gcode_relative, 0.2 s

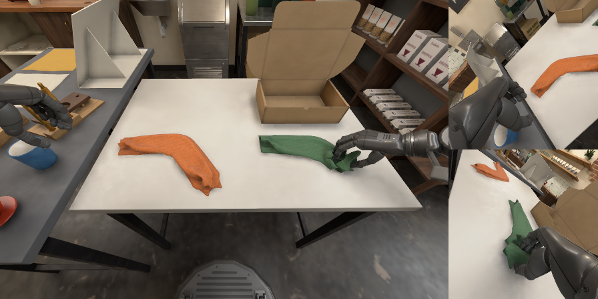R 452 -378 -10, 12 15 -98, 60 77 20, 33, tips 15 23 124, 21 71 126, 4 71 125, -12 71 122, -28 72 109. L 397 361 164, 0 0 -100, -98 21 0, 39, tips 15 -20 124, 21 -74 125, 4 -73 126, -13 -74 122, -27 -76 109. Base. Head 0 43. Camera 144 0 424, 63 0 -78, 0 -100 0

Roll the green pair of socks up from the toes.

T1 G91 G1 X1.2 Y1.6 Z0.2 A1.2 B-1.0 C0.0 S25.0
T1 M100 (thumb) 0.1 2.1 0.1
T1 M100 (index) 0.0 -3.9 0.0
T1 M100 (middle) 0.0 -3.0 0.0
T1 M100 (ring) 0.0 -3.1 0.0
T1 M100 (little) 0.0 -3.1 0.0
T2 G91 G1 X-0.4 Y0.2 Z0.1
